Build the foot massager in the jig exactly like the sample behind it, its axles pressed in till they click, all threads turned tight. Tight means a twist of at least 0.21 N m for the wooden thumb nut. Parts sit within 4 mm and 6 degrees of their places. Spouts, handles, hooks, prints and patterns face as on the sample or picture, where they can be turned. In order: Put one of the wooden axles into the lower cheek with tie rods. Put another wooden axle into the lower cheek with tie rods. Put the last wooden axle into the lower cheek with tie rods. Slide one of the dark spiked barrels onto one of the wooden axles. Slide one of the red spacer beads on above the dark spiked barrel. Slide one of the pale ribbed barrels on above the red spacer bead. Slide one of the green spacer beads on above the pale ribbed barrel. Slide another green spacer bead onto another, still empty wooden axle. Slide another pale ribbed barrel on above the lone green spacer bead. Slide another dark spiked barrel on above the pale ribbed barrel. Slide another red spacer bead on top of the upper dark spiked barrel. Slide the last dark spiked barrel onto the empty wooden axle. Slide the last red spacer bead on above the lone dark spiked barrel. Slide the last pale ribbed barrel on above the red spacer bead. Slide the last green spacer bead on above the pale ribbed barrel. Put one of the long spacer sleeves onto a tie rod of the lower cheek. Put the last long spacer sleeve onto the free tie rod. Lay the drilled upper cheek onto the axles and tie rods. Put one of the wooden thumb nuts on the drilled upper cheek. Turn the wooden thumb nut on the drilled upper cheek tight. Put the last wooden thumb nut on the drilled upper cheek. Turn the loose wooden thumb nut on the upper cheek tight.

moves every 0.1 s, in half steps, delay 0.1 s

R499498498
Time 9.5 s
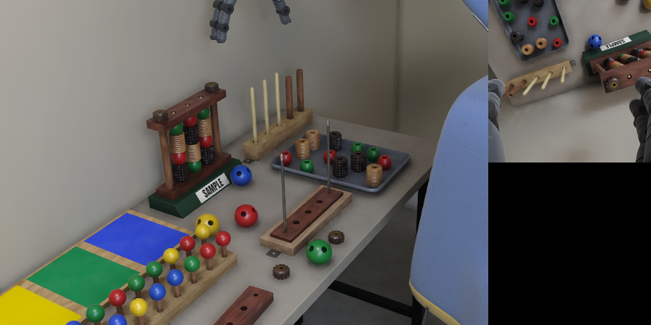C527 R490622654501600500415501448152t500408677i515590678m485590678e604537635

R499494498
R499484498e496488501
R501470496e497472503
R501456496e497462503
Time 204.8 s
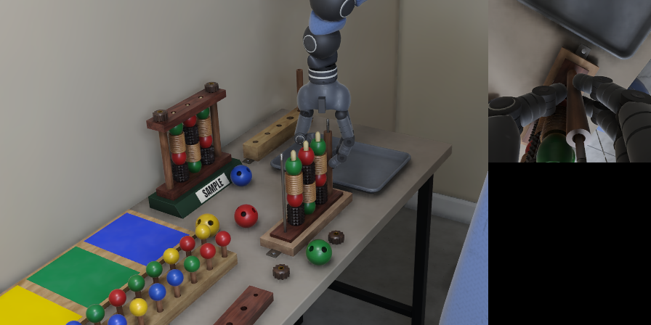C527 R526683603502600498598498481007t500485676i515513678m485518678e617551641

R501484498t500488500i500512500m500512500
R499470498t500490500m500508500e508484492
R499448498m500502500
R501428496
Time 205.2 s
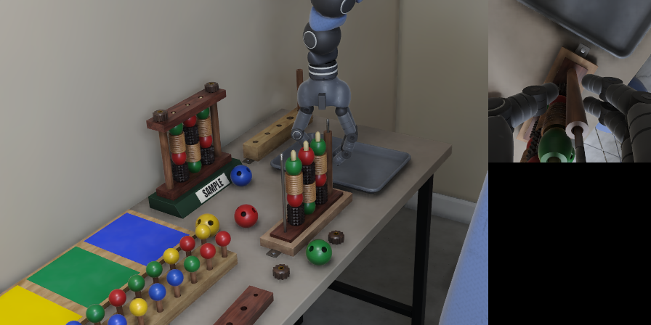C527 R526680603502600498598498481031t500473677i515525678m485529678e618549640

R501410496i500501500
R500400500e530454472
R500404515e532456471
R497416536502500499500
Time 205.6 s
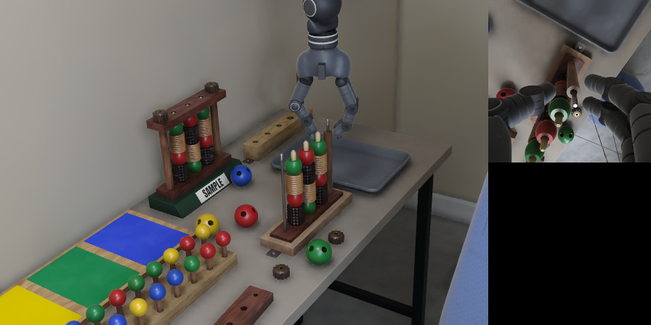C527 R526662603501600498598498481034t500471677i515527678m485528678e624540635

R495454567502502501500
R494488595503504503500
R493508605502506501500e514518515
R493508605502506501500e503516512
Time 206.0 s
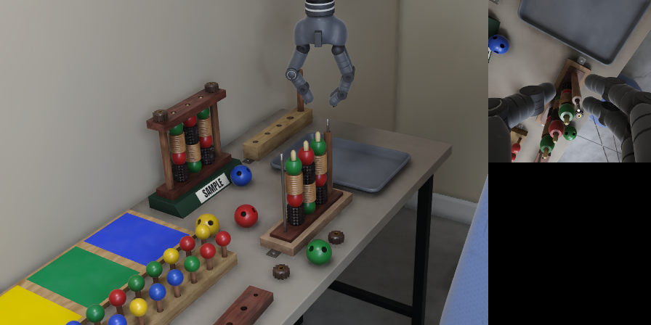C527 R525652617500600499598500480034t500471676i515527678m485528678e631538633

R491506601502506499500e499518513
R493508601502506499500e495520514
R494510603504506501500e491520513
R494510603504506501500e487518512
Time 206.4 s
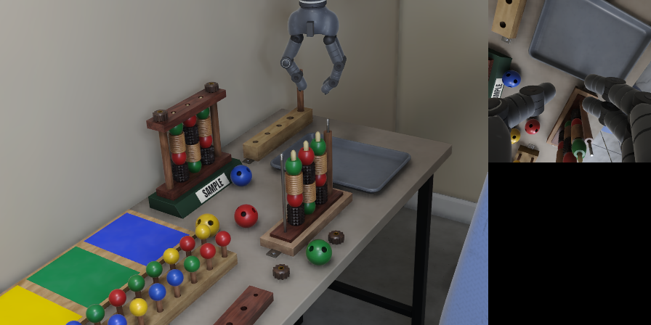C527 R523654640500600499597499475034t500471676i515527678m485528678e631541636

R492508603502506499500e480518511
R492508603502506499500e474520511
R492510603502506501500e472522511
R494508603504506501500
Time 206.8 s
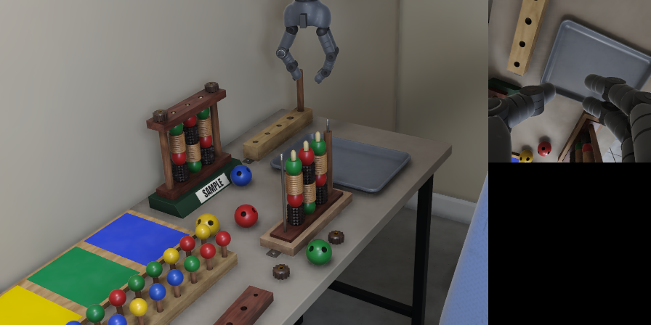C527 R522656663500600499596499471034t500471676i515527678m485528678e627544638

R494508603504506499500
R492508603
R493510599502504501500
R494508595502506501500
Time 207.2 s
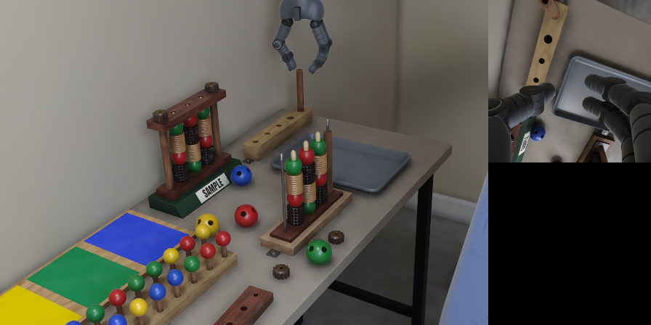C527 R521658686500600499595499467034t500471676i515527678m485528678e619548639

R495508584504506499500
R494506570504504499500e454542514
R494510555e463544516
R497514544502502501500
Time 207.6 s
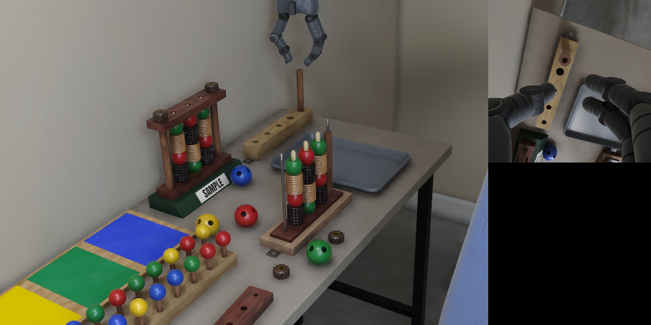C527 R519660705500600499593499464034t500471676i515527678m485528678e610554641

R498512525
R501510510
R499504502
R499500498
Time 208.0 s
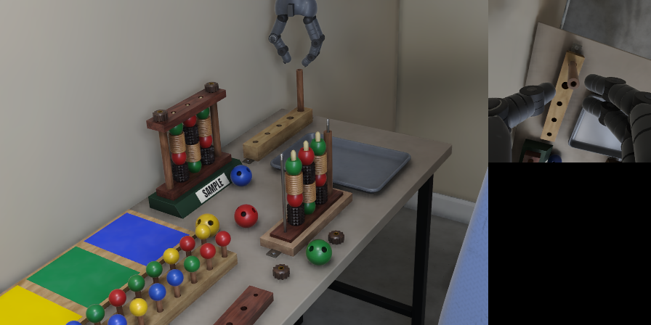C527 R519664712500600500593500463034t500471676i515527678m485528678e606559643

hold
hold
R501508496
R501524496
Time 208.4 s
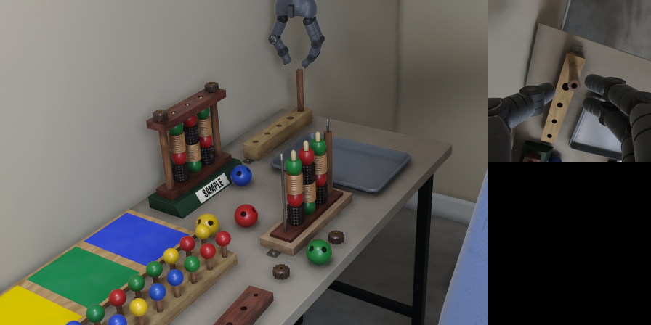C527 R519664712500600500593500463034t500471676i515527678m485528678e606559643

R501544496
R501556498
R501562498e498556523
R501558496e496556524
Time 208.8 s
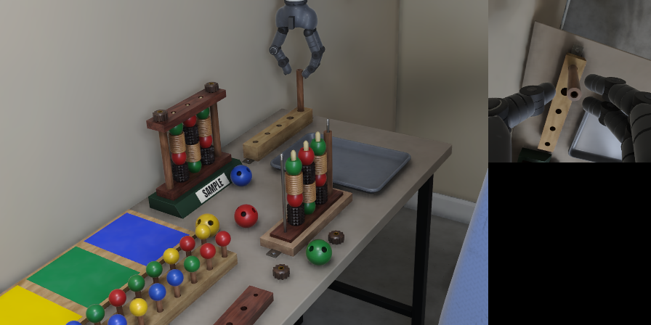C527 R519673712500600500593500463034t500471676i515527678m485528678e607564646

R501550498e497548519
R499536498
R501526496
R501516496
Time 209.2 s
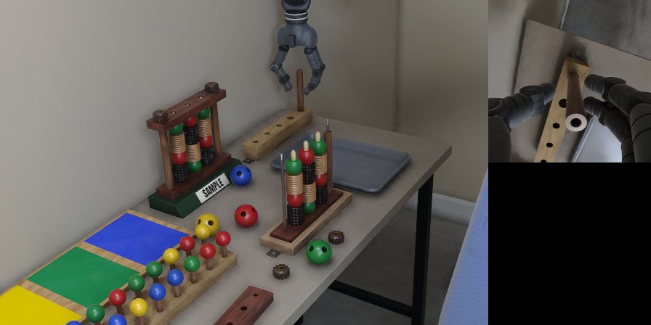C527 R519685712500600500593500463034t500471676i515527678m485528678e608572649

R499506498
hold
R499496496
hold
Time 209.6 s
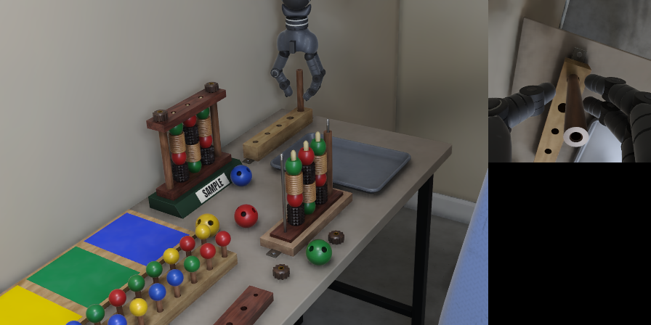C527 R519688712500600500593500463034t500471676i515527678m485528678e608574650

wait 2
Rt500505500i500495500m500496500
hold
Rt500505500i500495500m500496500
Rt500505500i500495500m500496500
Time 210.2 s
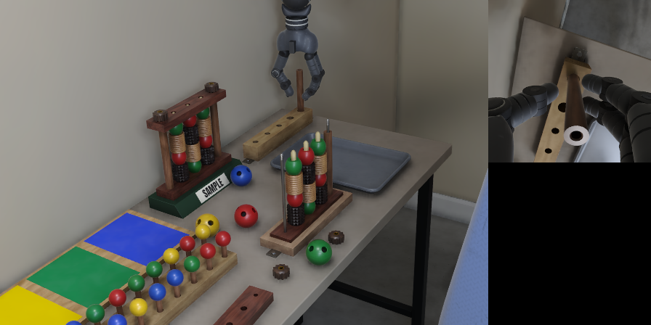C527 R519688712500600500593500463026t500476676i515523678m485524678e609574650

Rt500505500i500495500m500496500
Rt500505500i500495500m500496500
Rt500505500i500495500m500496500
Rt500505500i500495500m500496500
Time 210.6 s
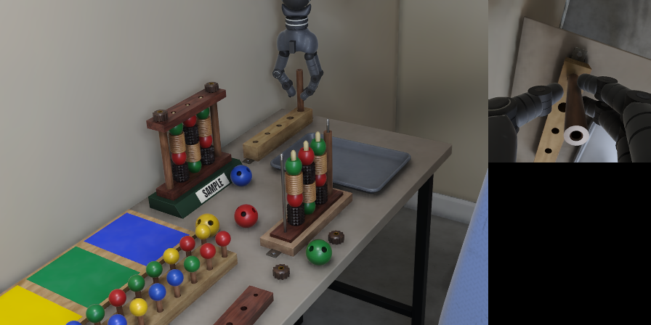C527 R519688712500600500593500463015t500481676i515518678m485520678e609574650

Rt500505500i500495500m500496500
Rt500505500i500494500m500496500
Rt500499500i500498500m500499500
Rt500502499i500498499m500499500
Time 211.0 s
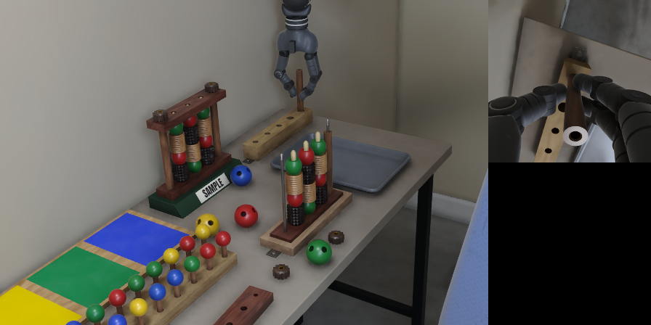C527 R519688712500600500593500463006t500486677i515513679m485516678e609574650

Rt500506497i500496497m500497498
hold
R501488498t500506498m500496499
R501474498i500497499m500496499
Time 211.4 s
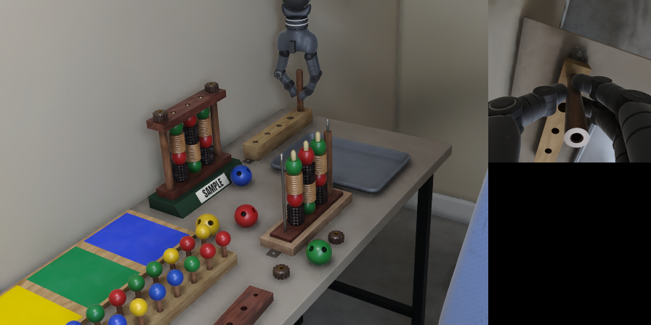C527 R519688712500600500593500463005t500487676i515512677m485516677e609574650

R501454496
R498434494
R497422480499502498500i500496499
R494418454499506498500
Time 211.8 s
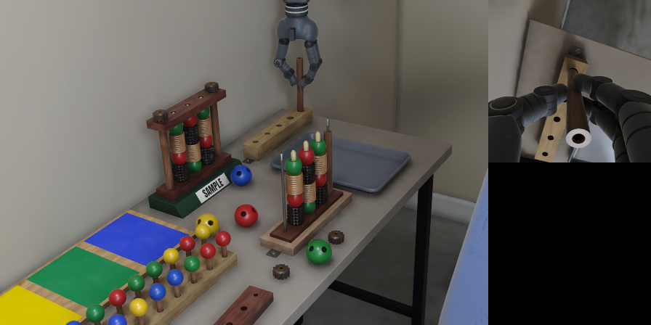C527 R519677711500600500593500463004t500487676i515512678m485516678e609569648

R491430426500508500500
R488450406500512500500e522470490
R487466396499514498500
R484472392499514498500
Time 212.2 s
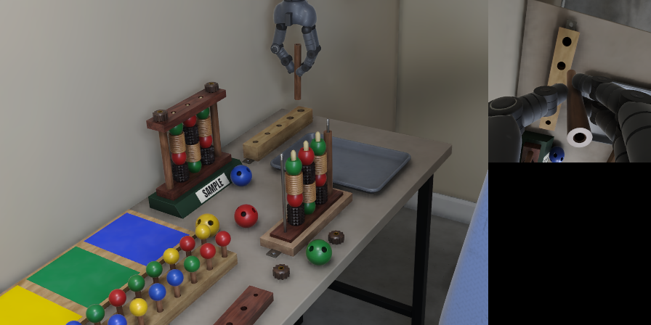C527 R517664695500600501590501456004t500487676i515512678m485516678e614561645

R484472392498514499500
R487472394498514499500e507472486
R487470394498514501500e500458477
R486468390498514501500e499466482
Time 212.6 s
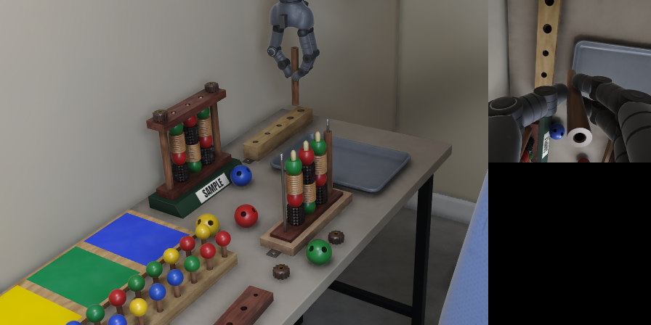C527 R513659673500600501585501447004t500487676i515512678m485516678e618555643

R486470392498514501500e497482490
R485472394498514499500e493482489
R485474394498514499500e487464474
R484472392498514501500e487460473
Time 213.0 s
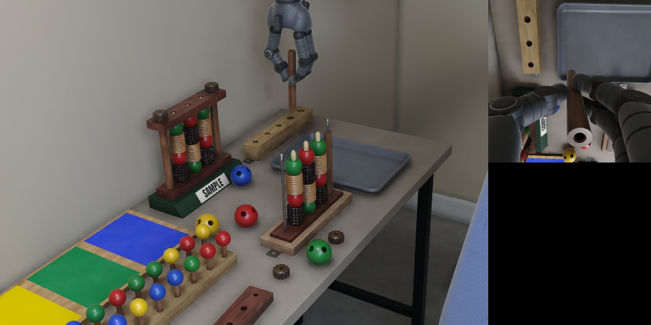C527 R510653650500600501579501438004t500487676i515512678m485516678e619547639

R484468391498514501500e486474479
R484470392498514501500e484484486
R487472394498514499500e480488487
R485472394498514499500e479470475
